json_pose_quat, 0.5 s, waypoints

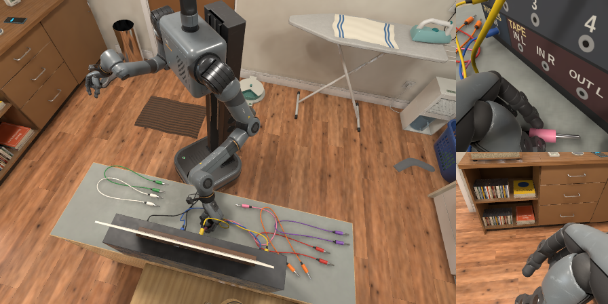R 483 -254 169, 46 30 -83, 32 -93 -16, 11, tips 17 27 124, 25 65 125, 6 44 75, -13 40 67. L 341 571 15, 50 11 -86, 41 -90 12, 1, tips 16 -34 124, 24 -57 124, 6 -45 63, -14 -43 57. Base. Camera 456 823 1076, -33 -41 -85, -83 56 5
{"right": {"position": [0.483, -0.254, 0.169], "rotation": [0.121, -0.947, -0.138, -0.263], "gripper": 0.011, "thumb": [0.017, 0.027, 0.124], "index": [0.025, 0.065, 0.125], "middle": [0.006, 0.044, 0.075], "ring": [-0.013, 0.040, 0.067]}, "left": {"position": [0.341, 0.571, 0.015], "rotation": [0.005, 0.940, 0.218, 0.263], "gripper": 0.001, "thumb": [0.016, -0.034, 0.124], "index": [0.024, -0.057, 0.124], "middle": [0.006, -0.045, 0.063], "ring": [-0.014, -0.043, 0.057]}, "base": [0.000, 0.000, 0.000]}

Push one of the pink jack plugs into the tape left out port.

{"right": {"position": [0.484, -0.253, 0.169], "thumb": [0.017, 0.026, 0.124], "index": [0.025, 0.066, 0.124], "middle": [0.006, 0.044, 0.074]}, "left": {"position": [0.337, 0.571, 0.026], "rotation": [0.000, 0.936, 0.235, 0.261], "gripper": 0.000, "thumb": [0.019, -0.042, 0.121], "index": [0.023, -0.052, 0.122], "middle": [0.006, -0.045, 0.064], "ring": [-0.013, -0.042, 0.058]}}
